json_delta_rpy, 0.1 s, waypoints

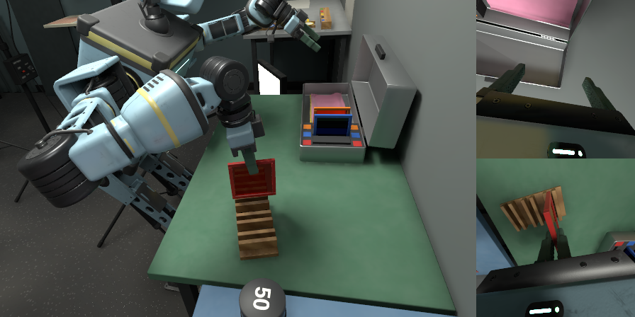R 458 -370 135, 17 5 -98, -24 97 1, 8. L 588 227 223, 76 2 -65, -1 100 2, 110. Base. Camera 570 -889 542, -22 78 -58, 98 20 -9

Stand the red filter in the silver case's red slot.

{"right": {"position": {"x": 43.8, "y": 17.2, "z": 15.3}, "rotation": {"roll": 0.0, "pitch": 0.1, "yaw": 0.8}, "grip": 0.00}, "left": {"position": {"x": 0.7, "y": 0.4, "z": -1.3}, "rotation": {"roll": 0.2, "pitch": 0.0, "yaw": -0.6}}, "base": {"forward": 0.5, "left": 0.2, "turn_left": 0.0}}
